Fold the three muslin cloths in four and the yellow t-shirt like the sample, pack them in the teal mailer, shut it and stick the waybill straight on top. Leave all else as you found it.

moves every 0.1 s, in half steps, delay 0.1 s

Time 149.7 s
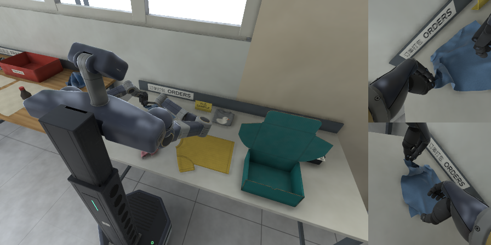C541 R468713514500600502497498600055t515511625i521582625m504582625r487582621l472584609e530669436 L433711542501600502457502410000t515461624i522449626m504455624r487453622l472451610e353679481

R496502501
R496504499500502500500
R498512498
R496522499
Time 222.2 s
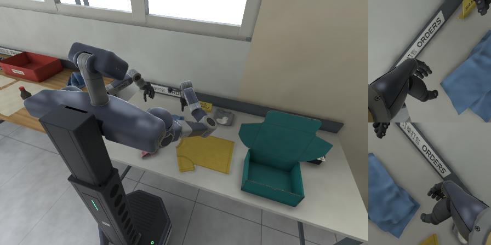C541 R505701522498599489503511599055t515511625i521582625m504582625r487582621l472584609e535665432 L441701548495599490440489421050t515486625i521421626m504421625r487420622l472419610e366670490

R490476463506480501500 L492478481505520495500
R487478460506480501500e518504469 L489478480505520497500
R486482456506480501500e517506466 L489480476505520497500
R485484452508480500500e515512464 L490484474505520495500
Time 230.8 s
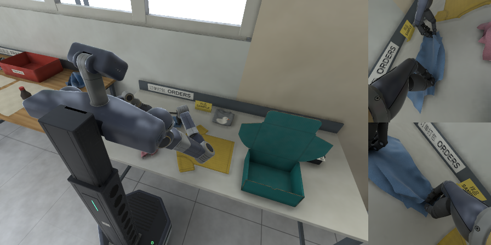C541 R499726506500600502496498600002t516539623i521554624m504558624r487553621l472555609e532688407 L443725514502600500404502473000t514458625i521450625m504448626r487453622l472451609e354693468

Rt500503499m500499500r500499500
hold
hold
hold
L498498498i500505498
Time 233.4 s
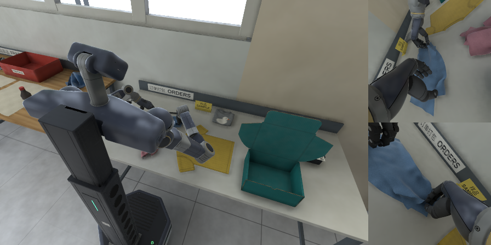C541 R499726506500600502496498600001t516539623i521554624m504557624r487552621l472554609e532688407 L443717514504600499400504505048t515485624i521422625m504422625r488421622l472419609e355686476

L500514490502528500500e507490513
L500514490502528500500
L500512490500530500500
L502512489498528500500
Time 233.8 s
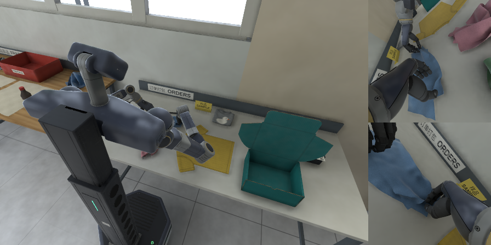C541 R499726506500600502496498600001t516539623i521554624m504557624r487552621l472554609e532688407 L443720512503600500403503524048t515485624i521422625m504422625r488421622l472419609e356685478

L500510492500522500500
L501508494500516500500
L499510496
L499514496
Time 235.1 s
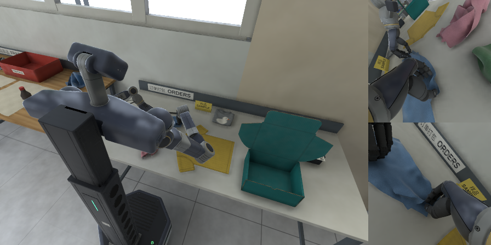C541 R499726506500600502496498600001t516539623i521554624m504557624r487552621l472554609e532688407 L443725511502600499409502541032t514478624i521430626m504430625r488430622l473428609e359685479

Lt501497500i500505500m500504500r500505500l500505500
Lt501497500i500503500m500503500r500503500
Lt501500500i500501500m500501500r500505500l500505500
Lt501494499i500503499m500501500r500505500l500505500
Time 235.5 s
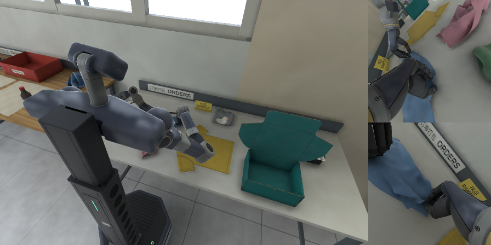C541 R499726506500600502496498600001t516539623i521554624m504557624r487552621l472554609e532688407 L443725511502600499409502541022t515473624i521436626m504436625r488436622l472434609e359685479

Lt501490498i500505498m500502499r500505500l500505500
L500504498t501491498i500505499
hold
Lt500497499i500502500m500501500r500501500l500501500
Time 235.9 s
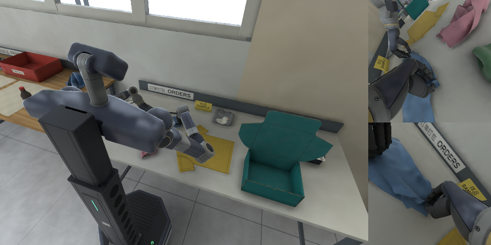C541 R499726506500600502496498600001t516539623i521554624m504557624r487552621l472554609e532688407 L443725510502600499409503541011t516465623i521439624m504438624r488441622l472439609e359685479

Li500502500m500501500r500501500l500501500
Lt500499500
Lt500501501r500501500l500501500
Lt500502501r500501500l500501500
Lt500503501i500500501r500502500l500502500
Lm500500501
Lt500503501
Lm500501501r500501500
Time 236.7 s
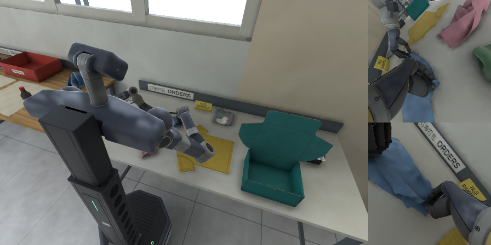C541 R499726506500600502496498600001t516539623i521554624m504557624r487552621l472554609e532688407 L443725510503600499409503541011t515466623i521441625m504439625r488444622l472442609e359685479

Ll500501500
Lr500501500
Lr500501500
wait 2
Lt500497499i500502499m500502499
Lt500493499i500504499m500503499
hold
Lt500495499i500503499l500501500
Lt500497499i500503499m500502500r500502500l500502500
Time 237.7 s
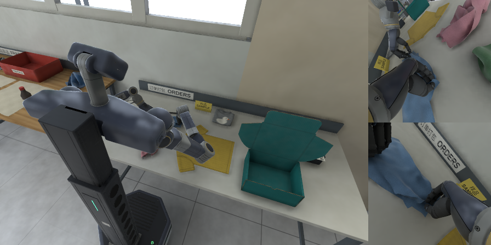C541 R499726506500600502496498600001t516539623i521554624m504557624r487552621l472554609e532688407 L443725510503600499409503541003t515461623i521443625m504442625r488445622l472443609e359685479

Lt500498499i500503499
hold
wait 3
R500494500 L498494502500498502500
R500484502 L500484508500496502500
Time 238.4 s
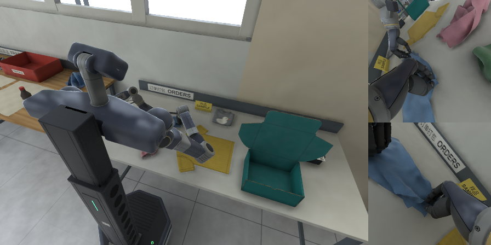C541 R499725506500600502496498600001t516539623i521553624m504557624r487552621l472554609e532688408 L443725511502600499409502541000t516459622i521444624m504444625r488447622l472445609e359685479

R499470506500502500500 L503470514500492500500t500498500
R500458508 L503460516500488502500
R500450510498502500500 L502450520502486502500l501501500e498472521
R501446512498502498500 L504446526502484502500i500503500m500501500r500501500
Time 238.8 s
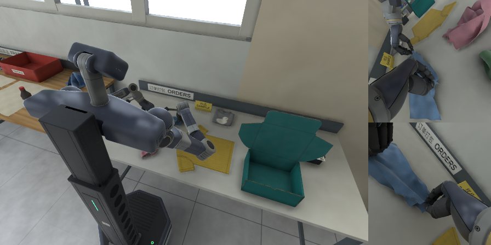C541 R499717508500600501497499600000t515540623i521553624m504557624r487552621l472554609e534684412 L444717515501600499406501533000t515459622i521444624m504444625r488447622l472445609e359681482

R499446515500504500500 L504444528500484502500
R500446516500504500500 L506446527500484500500t500498499l500501500
R500448516500502500500e509466531 L504446530500484498500t500497499i500504499m500502500r500501500l500501500
R502448518504502499500e510466526 L503448532502482498500r500501500
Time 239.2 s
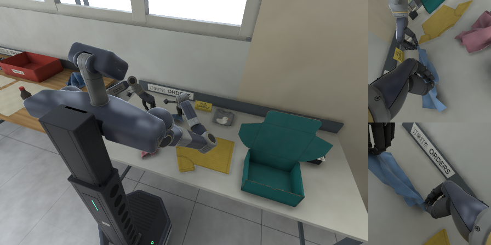C541 R500706512500600501499499600000t515540623i521553624m504557624r487552621l472554609e535678418 L445705521501600499402501521000t515460623i521445625m504444625r488448622l473446609e360675486

R502448520 L503448532501482496500t500496499l500501500
R503448522504502501500 L503448532499484496500m500501499r500501500
R501450522504502501500 L503448534499484496500
R501450524506502499500 L505448534501482496500l500501500
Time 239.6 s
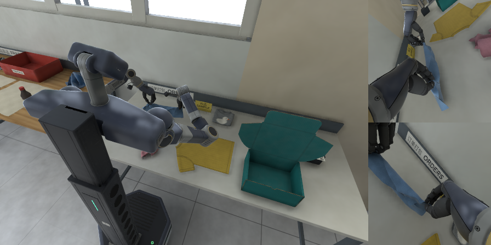C541 R500696516500600503501497600000t515540622i521553624m504557624r487552621l472554609e536673423 L446695528503600499401503510000t515460623i521446625m504445625r488449622l473447609e361671489

R501448524 L505448534501482496500e503466516
R503450524504502501500 L503448532501482496500
R503450524506502501500 L501450533501482496500
R501450524 L503448532501484494500
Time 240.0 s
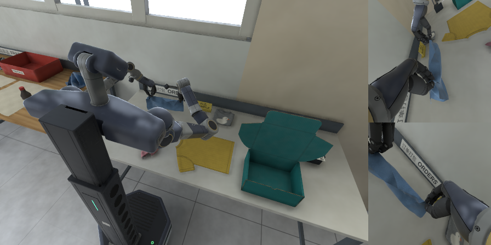C541 R501685522500600507502493600000t515540622i521553624m504557624r487552621l472554609e536667428 L447684536507600500400507496000t515460623i521446625m504445625r488449622l472448609e362664492

R503450524506500499500e499466523 L503448532501484494500
R503450524508500498500e498466521 L503446530501486496500
R503450522506500501500e495470522 L504446530503486495500
R503450522506502501500e494472520 L504446530503486493500
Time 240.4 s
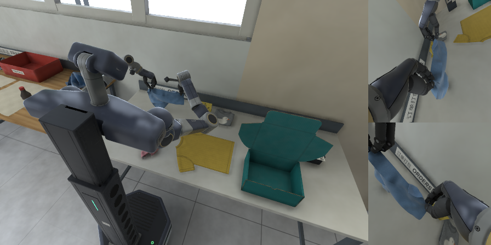C541 R501674528500599511502489599000t515540622i521553624m504557624r487552621l472554609e536660433 L448672543511599502402511485000t515460623i521446625m504445625r488449622l472448609e364658495

R503448522508502500500 L502448528503486493500
R503448522508500500500 L502446528503486493500
R505450521506500499500 L504446528503486493500
R505452521506500499500 L504446528501488494500
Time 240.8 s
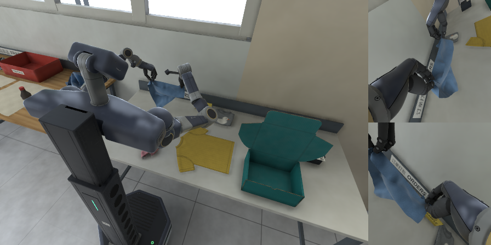C541 R502662534500599516503484599000t515540622i521553624m504557624r487552621l472554609e534652438 L450659551516599505405517473000t515460623i521446625m504445625r488449622l472448609e367650497

R504454520508500500500 L503450524501488496500
R501460516 L502458520503490495500
R503470512504500499500 L501468514503492495500e505474505
R502480508504500499500 L500478508502494498500e507480505
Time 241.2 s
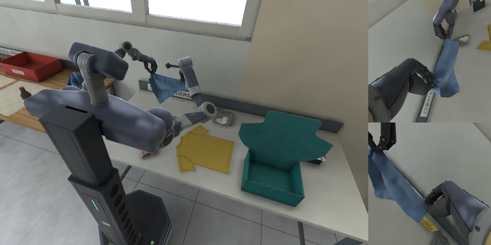C541 R503654538500598520502480598000t515540622i521553624m504557624r487552621l472554609e533649441 L451651556519598507408520467000t515459623i521446625m504445625r488449622l472448609e369645498

R498490502 L499486504e511490504
Le506498501
L501500496
hold
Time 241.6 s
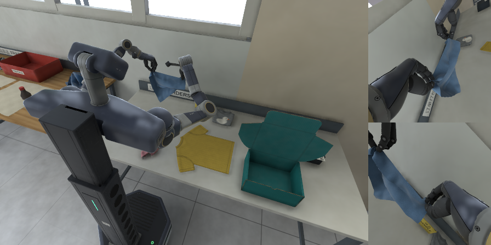C541 R503652539501598521502479598000t515540622i521553624m504557624r487552621l472554609e532647442 L451649557519598508408521466000t515459623i521446625m504445625r488449622l472448609e369643498

hold
hold
hold
R500498498
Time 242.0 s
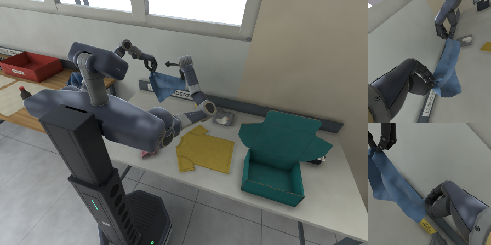C541 R503653539501598521502479598000t515540622i521553624m504557624r487552621l472554609e532647441 L451649557519598508408521466000t515459623i521446625m504445625r488449622l472448609e369643498

hold
hold
hold
hold
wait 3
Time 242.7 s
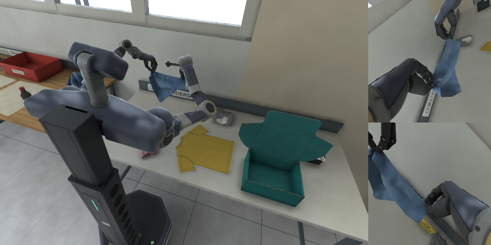C541 R503652540501598521502479598000t515540622i521553624m504557624r487552621l472554609e532647442 L451649557519598508408521466000t515459623i521446625m504445625r488449622l472448609e369643498

hold
R489430470e504458501 L490430472
R483386450e506432501 L483384452
R494470483 L494468483
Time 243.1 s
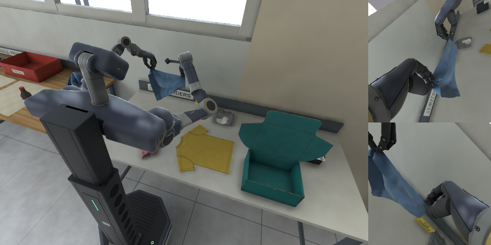C541 R502640535501598521502479598000t515540622i521553624m504557624r487552621l472554609e533639441 L449636552520598508408521466000t515459623i521446625m504445625r488449622l472448609e368636498

R509572525 L507574523
R505526513 L505526513e504508501
R493434477 L493432477498500500500e496456499
R495476485 L495476485e498486502
